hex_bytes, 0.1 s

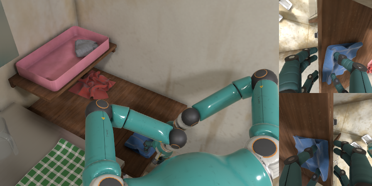R 115 1024 783, -42 89 19, 76 45 -46, 42, tips 0 -30 145, 12 29 147, -12 29 146. L 70 1022 704, -34 89 31, -76 -45 46, 42, tips 0 30 145, 12 -29 146, -12 -29 146. Base. Camera 1848, 1 68 73, 100 -2 0

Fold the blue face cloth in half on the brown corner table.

800800800800800800AB5800800800800800800800800800800800800800800800ABF800800800800800800800800800800800800
